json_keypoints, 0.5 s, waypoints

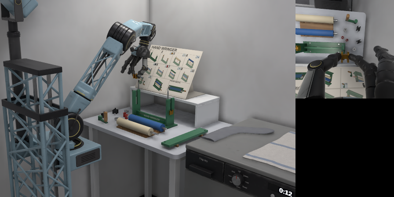R 706 184 267, -28 6 -96, 2 100 5, 18, tips 0 -21 176, 30 95 176, 0 20 178, -30 96 176. Camera -938 -1503 754, 69 67 -26, 70 -72 0
{"arm": {"points": [739.1, 176.7, 382.1, 705.4, 164.6, 265.9, 706.3, 202.9, 268.0], "thumb": [0.0, -21.3, 175.7], "index": [30.3, 94.6, 176.5], "middle": [0.0, 20.4, 177.7], "ring": [-30.3, 95.8, 175.7]}}

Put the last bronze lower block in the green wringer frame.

{"arm": {"points": [726.1, 172.3, 278.2, 704.1, 166.4, 159.8, 704.8, 190.4, 160.9], "thumb": [0.0, -12.2, 172.4], "index": [30.3, 94.5, 176.5], "middle": [0.0, 6.3, 172.6], "ring": [-30.3, 96.2, 175.4]}}
